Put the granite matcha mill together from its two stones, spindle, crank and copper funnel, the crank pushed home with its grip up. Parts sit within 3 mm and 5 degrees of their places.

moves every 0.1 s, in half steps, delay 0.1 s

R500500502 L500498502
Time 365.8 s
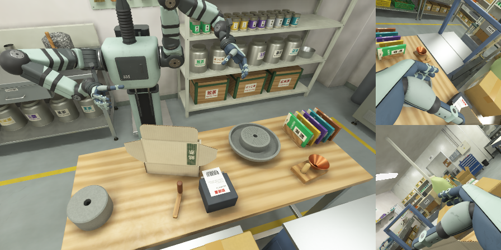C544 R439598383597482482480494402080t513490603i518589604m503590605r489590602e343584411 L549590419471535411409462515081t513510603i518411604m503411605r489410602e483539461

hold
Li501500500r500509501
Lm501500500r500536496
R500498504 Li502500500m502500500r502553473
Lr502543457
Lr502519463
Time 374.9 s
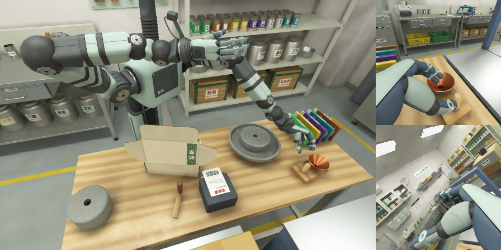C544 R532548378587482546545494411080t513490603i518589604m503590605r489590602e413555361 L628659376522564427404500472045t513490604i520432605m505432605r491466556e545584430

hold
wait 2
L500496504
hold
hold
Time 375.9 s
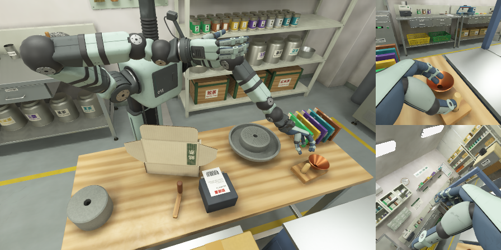C544 R532548378587482546545494411080t513490603i518589604m503590605r489590602e413555361 L628661374521564427404500472041t513488604i520434605m505433605r491466556e546586430

L509548475i500501500m500501500
L507544477t501488498i500506499m500505499r500500498
L507534479t500499500i500501500m500502500r501500500
L504526482t500495499i500504500m500503500r500500499
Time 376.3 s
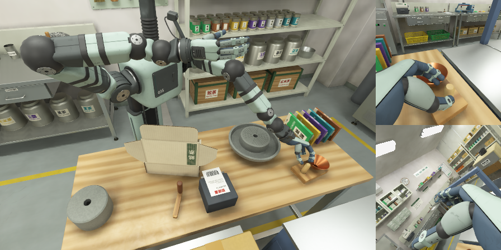C544 R533548378587482546545494411080t513490603i518589604m503590605r489590602e413555361 L631671369521564426404500473028t513479604i520439605m505438604r491466555e549598429

L501520488t499505501i500498501m500499501r500500501
L501510494
Li500498500
hold
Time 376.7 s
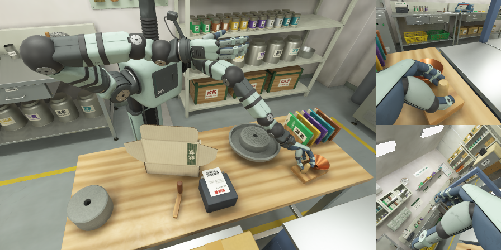C544 R532548378587482546545494411080t513490603i518589604m503590605r489590602e413555361 L631675366521564426404501473031t513482605i520438606m505439605r492466555e550605429

hold
L500500504
L497500506
hold
hold
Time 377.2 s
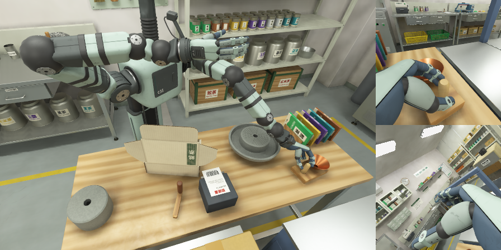C544 R532548378587482546545494411080t513490603i518589604m503590605r489590602e413555361 L631675366521564426404501473032t512483605i520438605m506438605r492466555e549605429

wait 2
Lt500495500i500503500m500503500
Lt500494500i500505500m500505500
Lt500494500
Lt500495500i500505500m500505500
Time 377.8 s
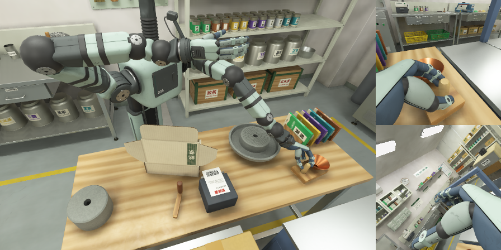C544 R532548378587482546545494411080t513490603i518589604m503590605r489590602e413555361 L631675366521564426404500473026t513480605i520440605m505441605r492466555e549605429

Lt500496500i500505500m500505500
Lt500496500i500505500m500505500
Lt500499500i500505500m500505500
Lt500497499i500501500m500501500
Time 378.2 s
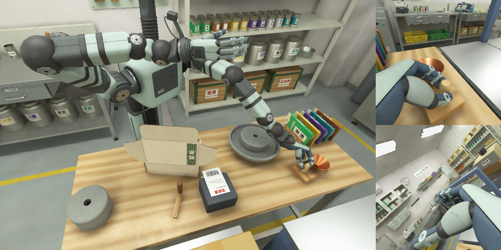C544 R532548378587482546545494411080t513490603i518589604m503590605r489590602e413555361 L631675366521564426404500473017t513475605i520446605m506446605r492466555e550605429

Lt501490497i499503499m500503498r500500499
Lt502483495i499505498m499505497r500500497
L498488502t502483494i499507497m499507496
L498470502i499508497m499508497
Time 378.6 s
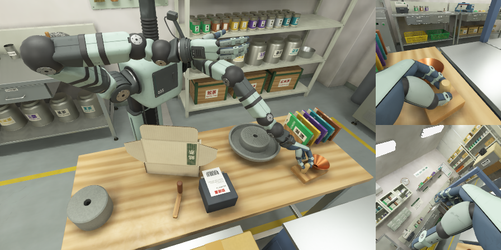C544 R532548378587482546545494411080t513490603i518589604m503590605r489590602e413555361 L631675366521564426404500473015t513474604i520446605m505447605r492466554e550605429

L495450505t501485495m500508497r500500498
L488434515500504502500r500500498
L472434531500510502500r500500498e481420504
L453448553500516500500
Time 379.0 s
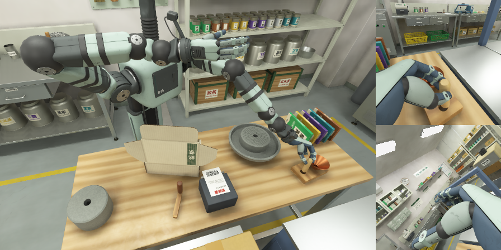C544 R533548378587482546545494411080t513490603i518589604m503590605r489590602e413555361 L630666367520564426403500474014t513473604i520446605m505447605r492466551e548595429

L440462563500520500500r500500498
L434466565498524500500
L432466562498526500500e494430536
L428466560500526502500r500499498e497434542
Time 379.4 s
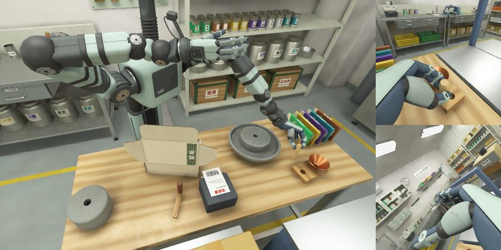C544 R532548378587482546546494411080t513490603i518589604m503590605r489590602e413555361 L617656379509564424401500488014t513473604i520446605m505447605r492466549e542576432

L427466558500526502500
L429468558500526500500
L433472556500526500500
L439480555500524502500r500499499
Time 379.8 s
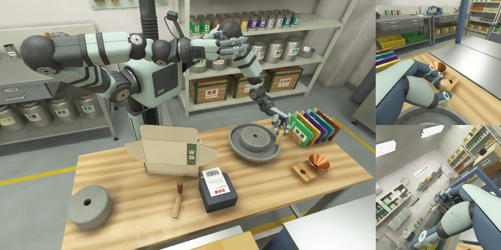C544 R532548378587482546546494411080t513490603i518589604m503590605r489590602e413555361 L601649392495564423400500507014t513473604i520446605m505447605r492465547e540563441

L447488552500520502500
L456496547500516500500
L465504538498512500500e523502523
L477514527500508500500e527512513
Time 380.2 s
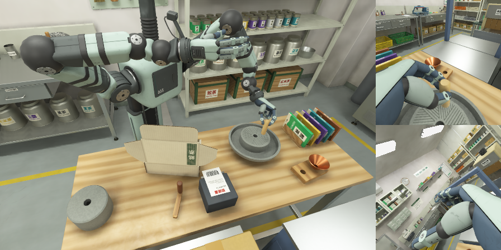C544 R532548378587482546546494411080t513490603i518589604m503590605r489590602e413555361 L589646403484564425402500520014t513473604i520446605m505447605r492464547e543558449

L486516516500506500500e523512509
hold
L498502502
hold
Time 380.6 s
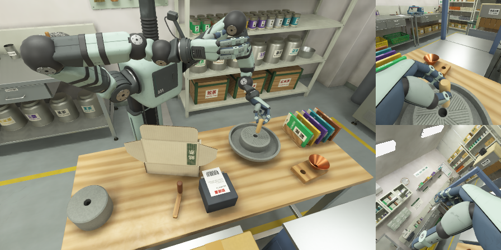C544 R533548378587482546546494411080t513490603i518589604m503590605r489590602e413555361 L586649407481564426403500525014t513473604i520446605m505447605r492464546e547559452

hold
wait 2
L498504502502500500500
L498508502506500499500
L496510502506500497500
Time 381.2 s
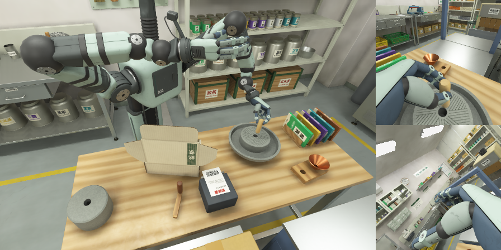C544 R533548378587482546545494411080t513490603i518589604m503590605r489590602e413555361 L586649407481564426403500525014t513473604i520446605m505447605r492464546e547560451

L496508502506500497500
L498510502506500499500
L498508502506500499500
L498508502506500497500
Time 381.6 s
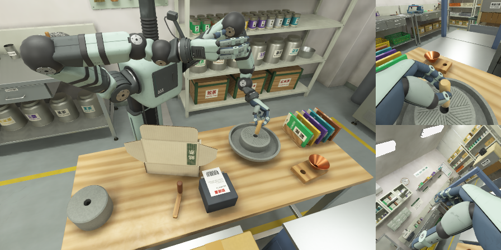C544 R532548378587482546545494411080t513490603i518589604m503590605r489590602e413555361 L586652407482568429403500525014t513473604i520446605m505447605r492464546e545560449

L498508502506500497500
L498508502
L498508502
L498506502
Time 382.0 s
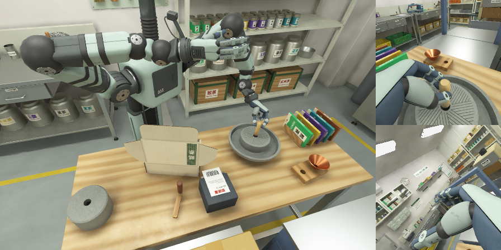C544 R532548378587482546545494411080t513490603i518589604m503590605r489590602e413555361 L585654407483572432403501525014t513473604i520446605m505447605r492464546e544561446

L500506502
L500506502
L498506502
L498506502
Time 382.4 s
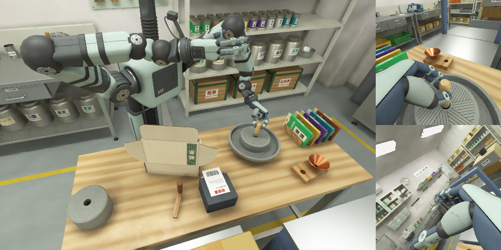C544 R533548378587482546545494411080t513490603i518589604m503590605r489590602e413555361 L585656407483572432403501525013t512473604i520446605m505448605r492464546e545562446

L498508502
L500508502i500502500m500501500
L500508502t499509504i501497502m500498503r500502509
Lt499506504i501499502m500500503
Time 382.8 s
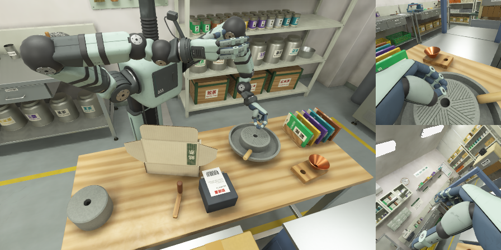C544 R532548378587482546545494411080t513490603i518589604m503590605r489590602e413555361 L585658407483572432403501525000t513461600i519453603m505454602r492464546e546563446

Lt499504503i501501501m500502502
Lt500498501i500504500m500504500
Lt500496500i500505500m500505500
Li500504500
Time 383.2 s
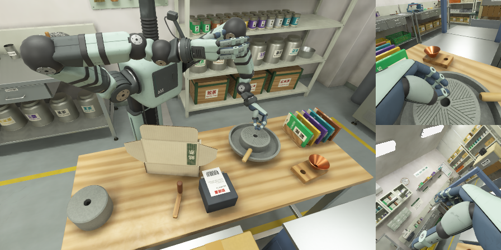C544 R533548378587482546545494411080t513490603i518589604m503590605r489590602e413555361 L585658407483572432403501525000t512466604i520453605m505455605r492466555e546564446

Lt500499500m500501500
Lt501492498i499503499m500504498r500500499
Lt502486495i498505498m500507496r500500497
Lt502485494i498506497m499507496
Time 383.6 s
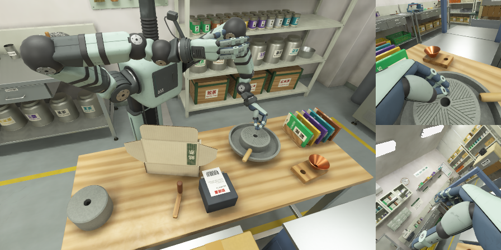C544 R533548378587482546545494411080t513490603i518589604m503590605r489590602e413555361 L585658407483572432403501525000t513464605i520457605m505457606r492466555e546564446

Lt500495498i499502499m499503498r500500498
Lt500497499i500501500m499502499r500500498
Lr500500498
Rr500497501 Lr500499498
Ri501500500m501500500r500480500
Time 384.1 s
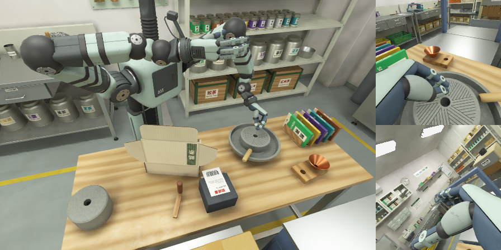C544 R532548378587482546545494411080t513490603i518589604m503590605r489590602e413555361 L585658407483572432403501525000t513463604i520456606m505458605r492466551e546564446

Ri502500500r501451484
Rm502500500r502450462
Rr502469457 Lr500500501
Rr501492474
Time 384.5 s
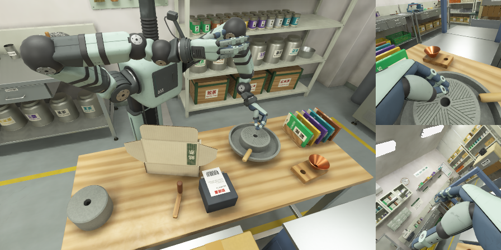C544 R532548378587482546545494411080t513490603i520589604m505590605r491536576e413555361 L585658407483572432403501525000t513463604i520456606m505458605r492465550e546564446

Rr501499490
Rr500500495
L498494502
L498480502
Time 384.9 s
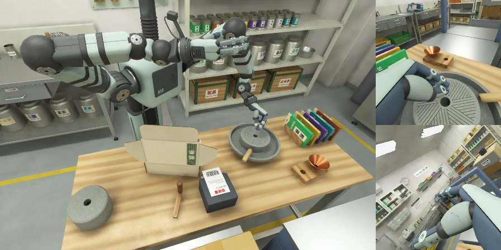C544 R533548378587482546545494411080t513489603i520589604m505590605r492533557e413555361 L585658407483572432403501525000t513463604i520456606m505458605r492465551e546564446

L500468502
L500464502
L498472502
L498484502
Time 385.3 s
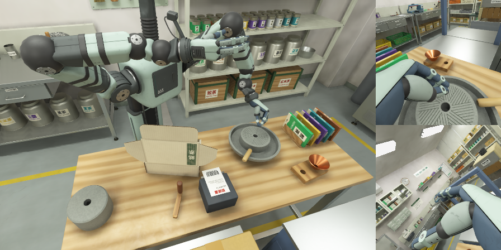C544 R532548378587482546545494411080t513489603i520589604m505590605r491533556e413555361 L585652407483571432403501525000t513463604i520456606m505458605r492465551e543560447

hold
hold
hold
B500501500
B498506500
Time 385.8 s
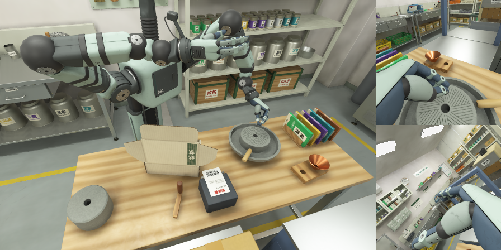C544 R533548378587482546545494411080t513489603i520589604m505590605r491533556e413555361 L585651407483572432403501525000t513463604i520456606m505458605r492465551e542558447

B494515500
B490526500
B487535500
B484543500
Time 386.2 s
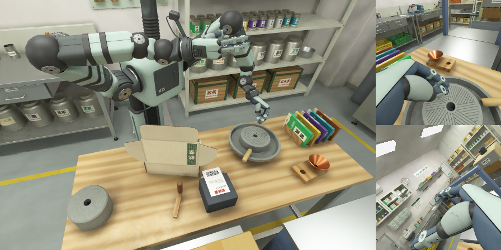C544 R534548382587482546545494411080t513489603i520589604m505590605r491533556e416554367 L587651412483572433403501525000t513463604i520456606m505458605r492465551e544558454

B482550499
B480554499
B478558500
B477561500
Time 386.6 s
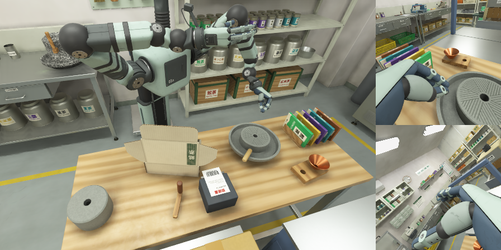C544 R544548405587482546545494411080t513489603i520589604m505590605r491533556e425554388 L597651434483572432403501525000t513463604i520456606m505458605r492465551e553558474

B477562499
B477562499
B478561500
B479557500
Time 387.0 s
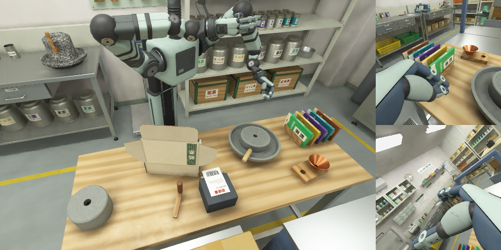C544 R555548432587482546545494411080t513489603i520589604m505590605r491533556e436555414 L608651460483571432403501525000t513463604i520456606m505458605r492465551e565558501

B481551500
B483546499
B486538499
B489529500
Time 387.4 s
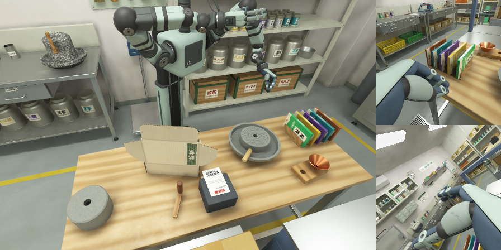C544 R566548455587482545545494411080t513489603i520589604m505590605r491533556e446555437 L618651483483571432403501525000t513463604i520456606m505458605r492465551e575558523

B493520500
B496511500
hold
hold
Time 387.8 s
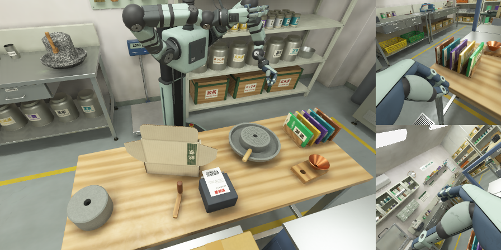C544 R570548464587482545545494411080t513489603i520589604m505590605r491533556e450555446 L622651493483571432403501525000t513463604i520456606m505458605r492465551e579558533

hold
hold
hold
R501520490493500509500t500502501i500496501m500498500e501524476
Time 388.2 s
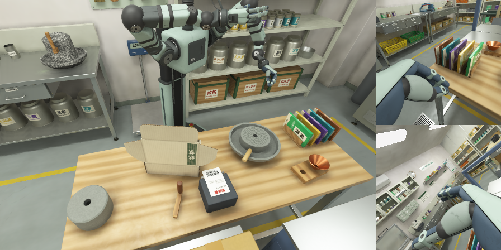C544 R569548463587482545545494411080t513489603i520589604m505590605r491533556e450555446 L622651492483572432403501525000t513463604i520456606m505458605r492465551e579558533

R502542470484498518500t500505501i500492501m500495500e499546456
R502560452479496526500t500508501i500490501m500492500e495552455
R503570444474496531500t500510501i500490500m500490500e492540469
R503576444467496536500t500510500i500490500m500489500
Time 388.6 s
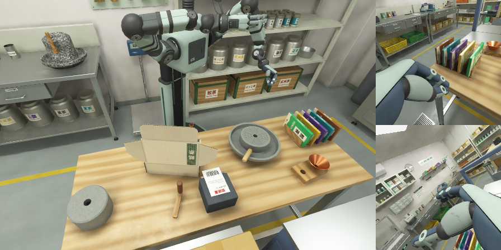C544 R570556457588498547547491412075t513495604i520581606m505585605r491533556e449562440 L622651492483571432403501525000t513463604i520456606m505458605r492465551e579558533

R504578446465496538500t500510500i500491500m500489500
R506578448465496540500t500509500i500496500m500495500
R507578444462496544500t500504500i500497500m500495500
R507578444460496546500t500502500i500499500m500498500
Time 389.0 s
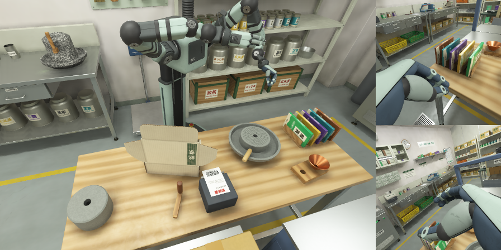C544 R571575444582534546553483417052t513507605i520570606m505572605r491533556e449565437 L622651492483572432403501525000t513463604i520456606m505458605r492465551e579558533

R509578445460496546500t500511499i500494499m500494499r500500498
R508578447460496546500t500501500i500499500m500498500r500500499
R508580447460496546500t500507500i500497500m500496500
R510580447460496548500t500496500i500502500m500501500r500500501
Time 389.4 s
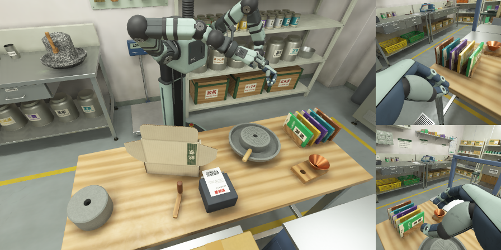C544 R572594431562571532563480425040t513514604i520566605m505568605r491533555e457560439 L622651492483572432403501525000t513463604i520456606m505458605r492465551e579558533

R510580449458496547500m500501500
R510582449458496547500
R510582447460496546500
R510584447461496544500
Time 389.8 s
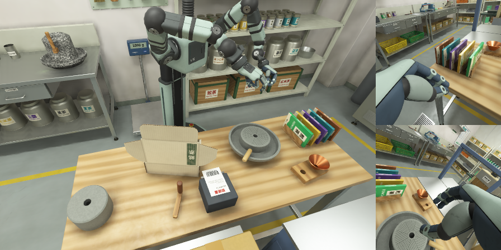C544 R574613418531595508572482433045t513511604i520568605m505568605r491533556e474555444 L622651492483572432403501525000t513463604i520456606m505458605r492465551e579558533

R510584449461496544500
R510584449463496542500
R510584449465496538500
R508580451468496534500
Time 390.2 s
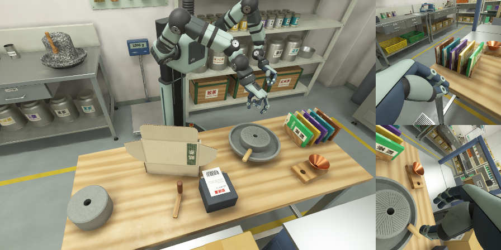C544 R576632405498598480579489440045t513510604i520568605m505568605r491533556e496558449 L622651492483572432403501525000t513463604i520456606m505458605r492465551e579558533

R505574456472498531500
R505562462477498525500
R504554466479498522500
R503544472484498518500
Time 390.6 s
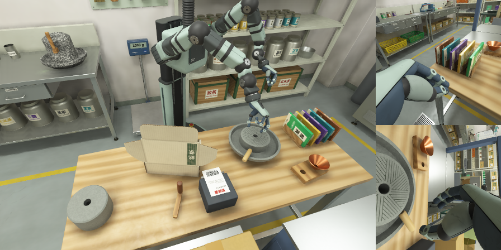C544 R577649394475588460582497443046t513510604i520568605m505568605r491533556e514570452 L622651492483572432403501525000t513463604i520456606m505458605r492465551e579558533

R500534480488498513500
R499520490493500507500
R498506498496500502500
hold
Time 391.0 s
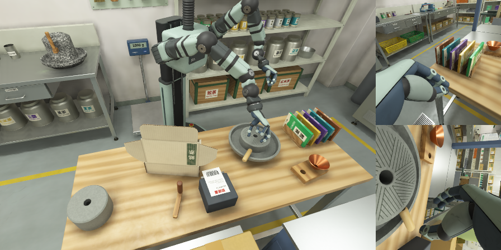C544 R577656389467581452583501444046t513510604i520568605m505568605r491533556e521579454 L622651492483572432403501525000t513463604i520456606m505458605r492465551e579558533

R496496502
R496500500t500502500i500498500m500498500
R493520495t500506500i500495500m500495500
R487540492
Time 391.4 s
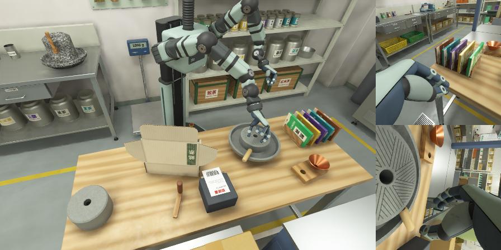C544 R577656389467581451583500444045t513510604i520568605m505568605r491533556e521579454 L622651492483571432403501525000t513463604i520456606m505458605r492465551e579558533

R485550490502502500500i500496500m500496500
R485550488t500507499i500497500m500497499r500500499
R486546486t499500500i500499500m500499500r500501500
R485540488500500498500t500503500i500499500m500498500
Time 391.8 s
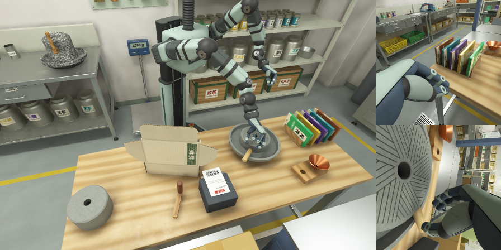C544 R575667386466581452582501443033t513517604i520562605m505562605r491533556e522585451 L622651492483571432403501525000t513463604i520456606m505458605r492465551e579558533

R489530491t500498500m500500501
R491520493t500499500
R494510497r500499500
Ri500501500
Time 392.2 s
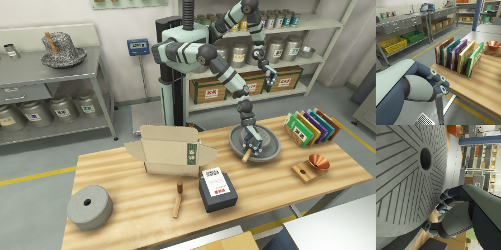C544 R573674384467581452582500443032t513517604i519561605m505562605r491534556e522590449 L622651492483571432403501525000t513463604i520456606m505458605r492465551e579558533

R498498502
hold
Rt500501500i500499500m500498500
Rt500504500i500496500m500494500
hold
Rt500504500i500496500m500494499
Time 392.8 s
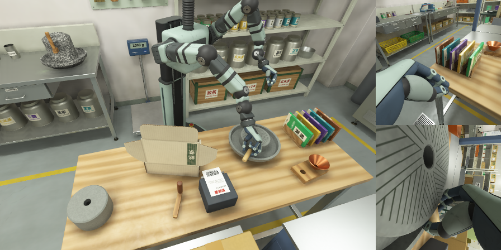C544 R573674383467581452582500443027t513519604i520560605m505558606r491533556e522591449 L622651492483571432403501525000t513463604i520456606m505458605r492465551e579558533

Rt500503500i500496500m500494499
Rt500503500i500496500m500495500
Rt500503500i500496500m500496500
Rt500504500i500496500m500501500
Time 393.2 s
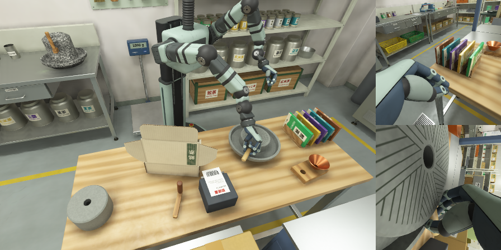C544 R573674384467581452582500443019t513522604i519555605m505552605r491533556e522591449 L622651492483571432403501525000t513463604i520456606m505458605r492465551e579558533

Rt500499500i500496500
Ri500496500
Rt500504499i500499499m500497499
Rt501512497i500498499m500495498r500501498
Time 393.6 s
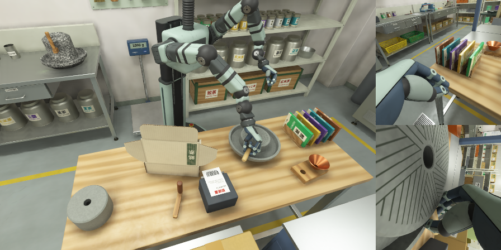C544 R573674384467581452582500443018t513521604i520551605m505553605r491533556e522591449 L622651492483571432403501525000t513463604i520456606m505458605r492465551e579558533

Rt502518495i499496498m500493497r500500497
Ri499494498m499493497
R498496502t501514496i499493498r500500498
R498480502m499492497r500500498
